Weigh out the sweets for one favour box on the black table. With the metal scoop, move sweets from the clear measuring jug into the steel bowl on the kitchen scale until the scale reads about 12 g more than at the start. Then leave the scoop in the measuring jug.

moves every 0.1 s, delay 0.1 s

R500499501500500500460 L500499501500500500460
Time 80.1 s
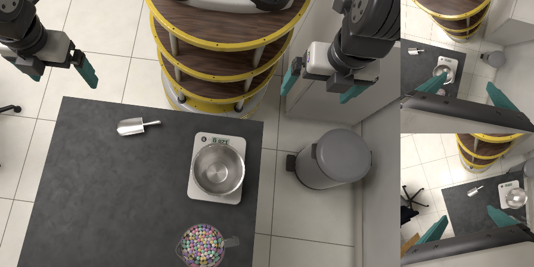C574 R430655318500600500599500487110e456574402 L559653310500600500599500487110e570570397

R501500501500500500460 L500500501500500500460
R501501501500499500460 L500501500500499501460
R504505502501496501500 L499505497502497502500
R507512504502492503500 L497510492504493504462
R510518504504488504460 L495515486506490506500
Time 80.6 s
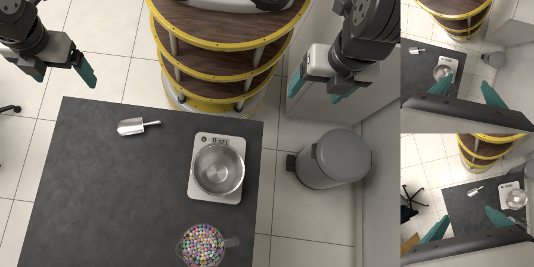C574 R431656318500600501599500490090e456574401 L558654310499600501599502489070e570571395

R513522504505485505471 L494518483508488508500
R514524505505484506500 L493520482509486509500
R515524506505483505500 L494520481508486509500
R515524506505483505500 L494520481508486509500
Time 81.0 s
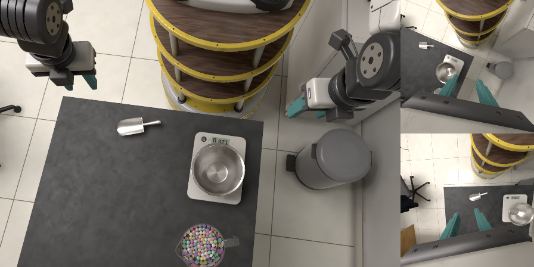C574 R436666320491599507599508511041e458575399 L556662302486598512599513508052e569576381

R515524505505483505500 L494520481508486509500
R515523505505484505500 L493520480508486509500
R515523505505484506500 L494519480508486509500
R515523505505483506500 L494519480508486509500
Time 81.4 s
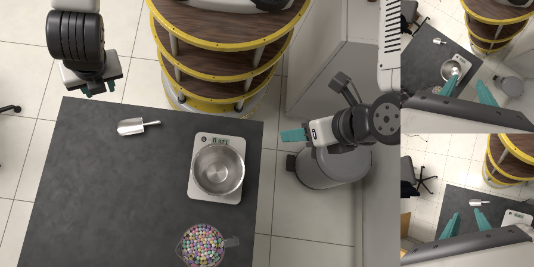C574 R442676322481598511592513537041e460575396 L553671293470593519592523531052e570585366

R515523505505483505500 L494519480508486509500
R515524505505484505500 L494519480508486509500
R515524505505484505500 L493519480508486509500
R515523504505483505500 L493519479508486509500
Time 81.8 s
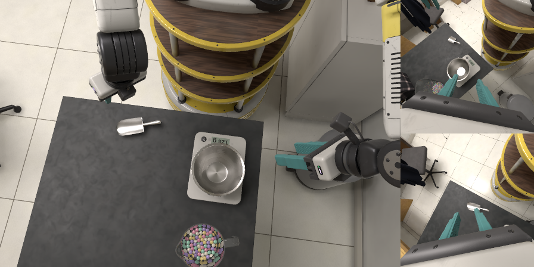C574 R449687324470595512578517560041e463577391 L550680283453585523579529553052e574597353

R515523504505483505500 L494518479508486509500
R515523504505484505500 L494518479508486509500
R514523504505484505500 L494518479508486509500
R514524504505483505500 L493519478509486509500
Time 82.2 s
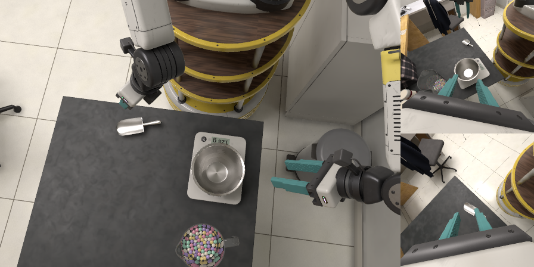C574 R455698325460591510559517579041e467580385 L548688274438575522562531572052e578610343

R514524504505483506500 L493519478509486509500
R514524503505484506500 L493518479508486508500
R513524503505484505500 L493518479508486508500
R512524503505483505500 L493518478508486509500
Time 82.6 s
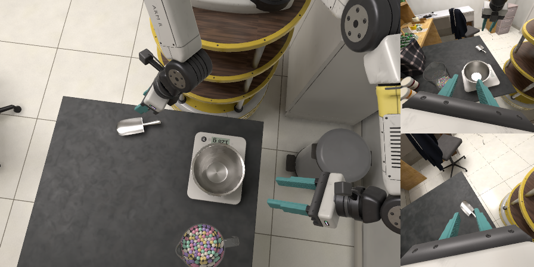C574 R462709326450586506535514593041e473584377 L545697263424563516541527587052e581625335

R513525503505483505500 L493519478508486509500
R512525502505484505500 L493518478508486509500
R510525502505484505500 L493519478508486509500
R509527502505484505500 L491519478508486509500
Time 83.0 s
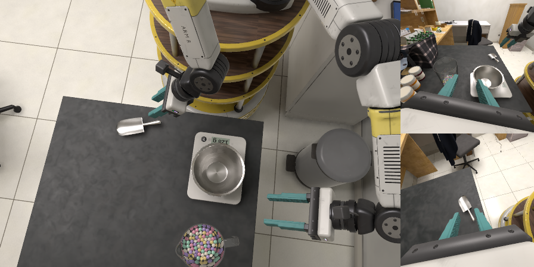C574 R467720327442582499510508599041e480590368 L543705253414551507519518596052e585641330

R508529502504484504500 L491519479508485508500
R505529501503487503500 L490519480508486508500
R501529501502492502500 L488520480507487508500
R499522501501496501500 L486522482505490506500
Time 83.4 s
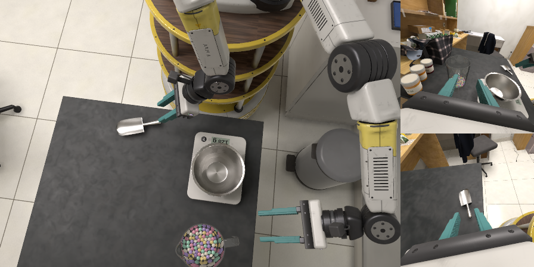C574 R471732327438578490487502599041e488598359 L539714243408539494496507600052e586655328

R499511501 L485521485503493504500
R498504501 L487515490
R498501501500500500500 L492507496
L496502500500499500500
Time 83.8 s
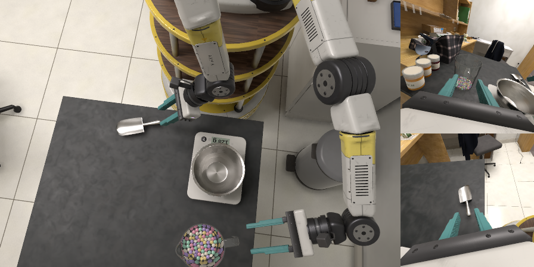C574 R471739327437577489483500599041e491603355 L534723236407533486486500599052e582670327

hold
R500499501 L500498503500500500500
hold
L499499502
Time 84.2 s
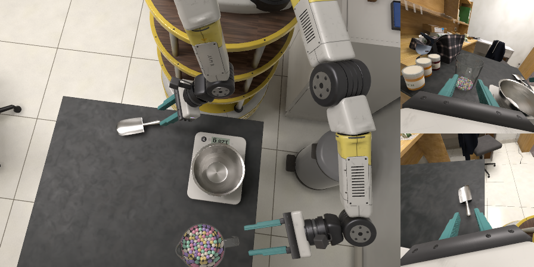C574 R470739327437577489483500599041e491604355 L533724235407533486485500599052e582671327

hold
R499499501
R498499502
hold
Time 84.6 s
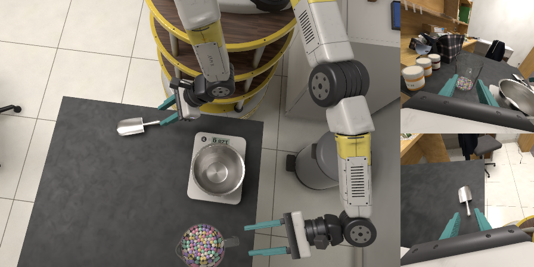C574 R471739327437577489483500599041e491603355 L533724235407533486485500599052e582672327

hold
hold
R499501501 L498499503
R498503501 L496500502
R494509500 L490501501
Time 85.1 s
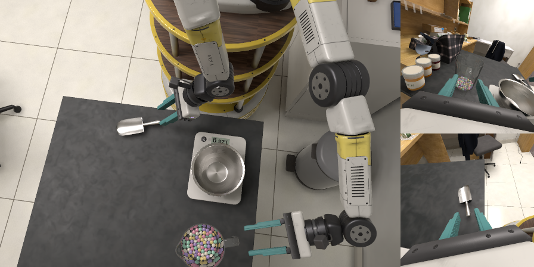C574 R470739327437577489483500599041e491603355 L533724235407533486485500599052e582672327

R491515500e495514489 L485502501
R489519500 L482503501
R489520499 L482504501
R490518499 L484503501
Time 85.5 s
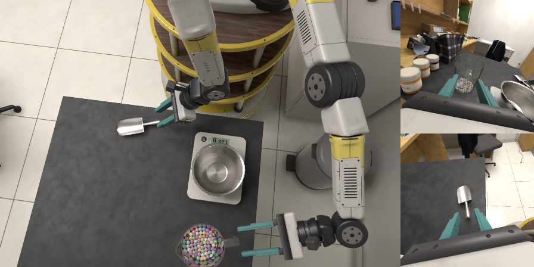C574 R467745327437577489483500599041e490608352 L527725234407533486485500599052e579672326

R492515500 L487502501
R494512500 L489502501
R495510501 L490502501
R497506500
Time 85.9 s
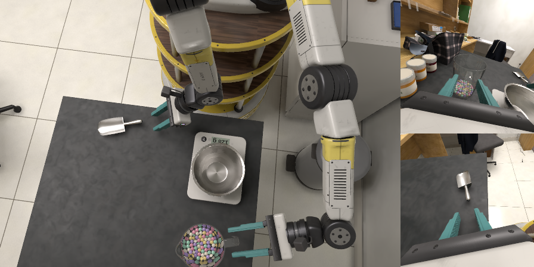C574 R463752326437577489483500599041e489614348 L522727233407533486485500599052e576675326

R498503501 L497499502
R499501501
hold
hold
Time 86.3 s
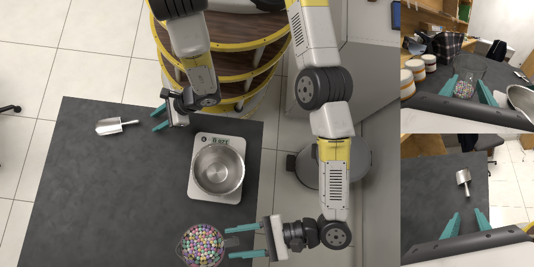C574 R462754326437577489483500599041e489616347 L520728233407533486485500599052e574676326

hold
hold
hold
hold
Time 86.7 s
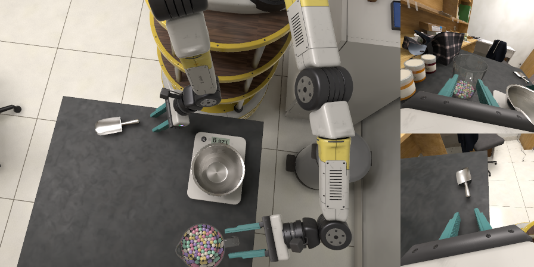C574 R462754326437577489483500599041e489616347 L520728233407533486485500599052e574676326

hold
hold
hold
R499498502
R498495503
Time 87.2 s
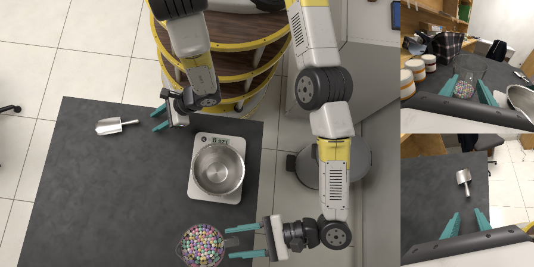C574 R462754326437577489483500599041e489616347 L520728233407533486485500599052e574676326

R493489505500499500500
R488485506
R481486504500499500500
R475490503500499500500
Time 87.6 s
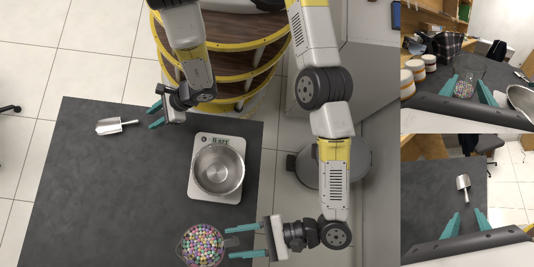C574 R459749328438577488482500598041e487612349 L520728233407533486485500599052e574676326

R473498500
R475505499
R481509498 L499499503
R488511499
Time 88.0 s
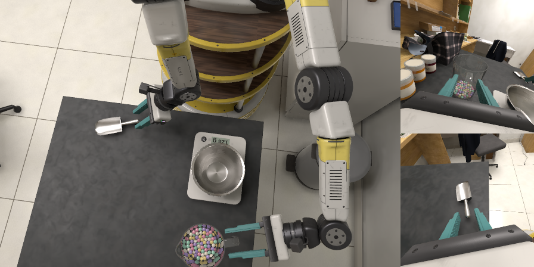C574 R448749327438577488481500598041e481610350 L520728233407533486485500599052e574676326

R493510500
R496508500
R497505500
R498503501
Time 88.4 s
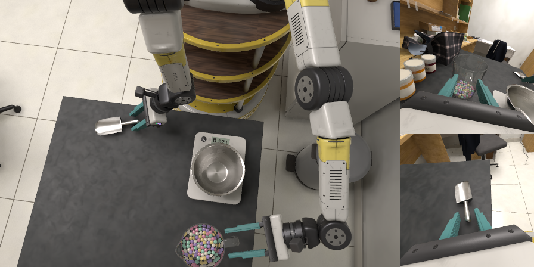C574 R445754327438577488481500598041e480614348 L520728233407533486485500599052e574676326

hold
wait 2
R500499501500500500460 L499498503500500500460
L499498503500500500460
L499499503500500500460
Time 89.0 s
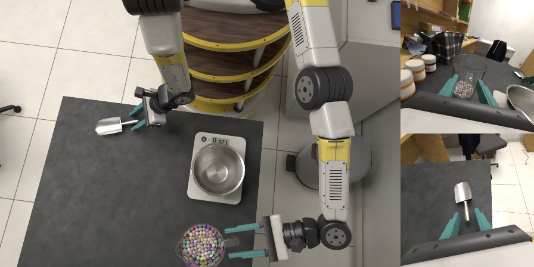C574 R445754327437577488481500598040e479615347 L520728233407533486485500599052e574676326

hold
L500499504500500500462
hold
hold
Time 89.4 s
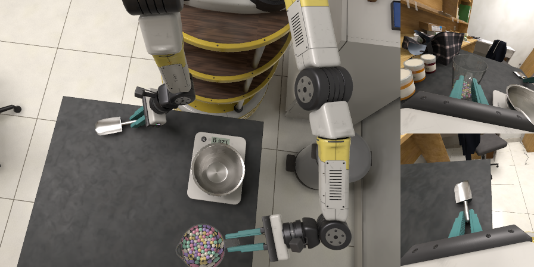C574 R445754327437577488481500598014e479615347 L520728233407533486485500599022e574676326

hold
L499498503
R500498501 L499497503
R500494501 L499492503
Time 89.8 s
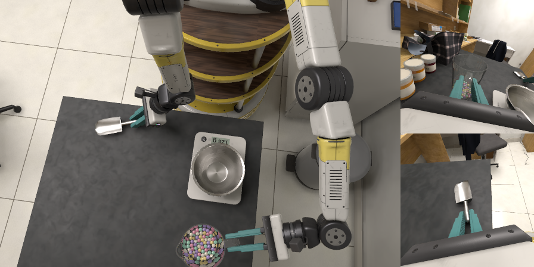C574 R445754327438577488481500598014e479615347 L520728233407533486485500599022e574676326

R500488501 L500486503
R500481501 L500479503
R499473500 L500474503
R499469501 L499476503
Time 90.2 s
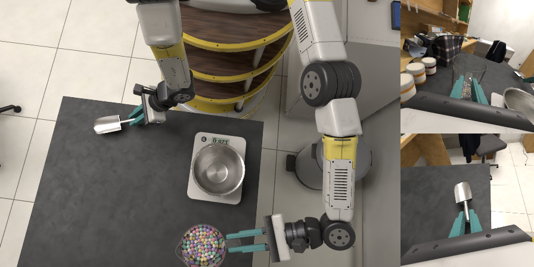C574 R445748327438577488481500598014e479610350 L520722233407534486485500599022e576669325

R500469501 L499485502
R500476501 L499493502
R499486501
R499494501
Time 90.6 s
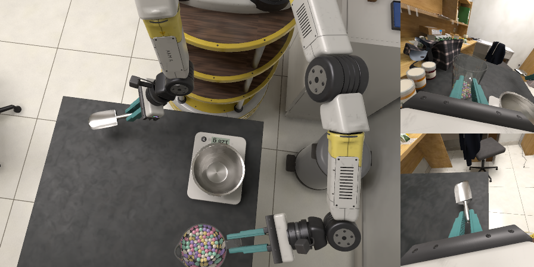C574 R445736327438577488481500598014e478600358 L520717233407534486485500599022e576663325

L500498502
R500499501
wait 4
L499498504
L499497505
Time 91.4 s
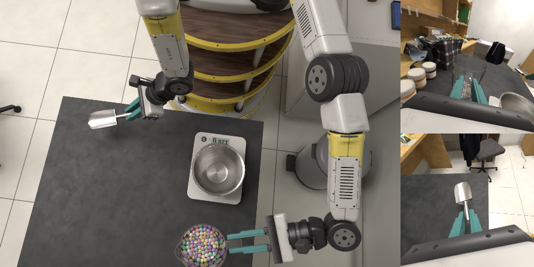C574 R445735327438577488481500598014e477599359 L520716233407534486485500599022e576662325

hold
hold
hold
R500498501 L500497503
